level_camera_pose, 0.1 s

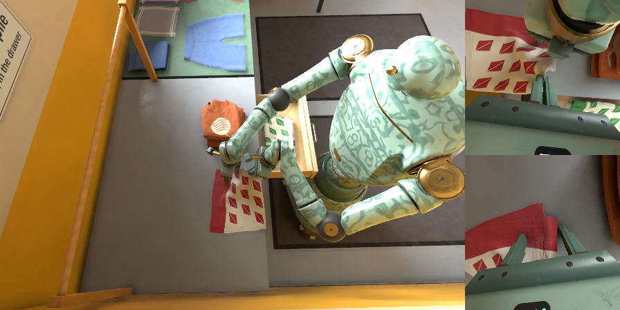R -26 1077 405, -6 100 -2, 21 4 98, 66. L 69 1003 381, -40 92 -1, 10 6 99, 4. Base. Camera 1896, -1 91 41, 100 1 0
R493769351494600498521504598066 L517751345460592499510506599004 B500500500

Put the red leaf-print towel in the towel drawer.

R493770351494600498521504598060 L517751345460592499510506599000
